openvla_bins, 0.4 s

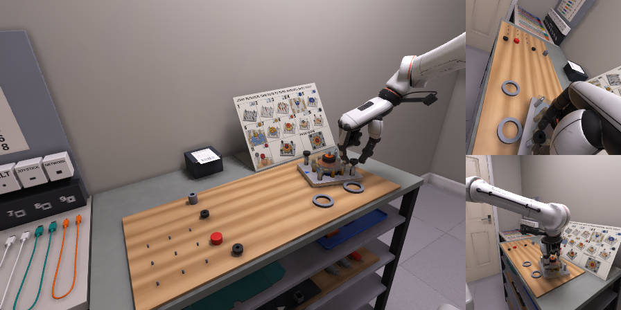R 391 11 782, 5 91 41, -100 2 9, 14, tips 19 42 177, 24 92 178, 10 63 93, -14 60 83, -31 58 75. Base. Camera 1257, -8 -91 -42

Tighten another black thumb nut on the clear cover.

128 128 128 128 128 128 0 121 137 128 135 119 128 128 128 130 128 127 130 128 128 130 128 128 128
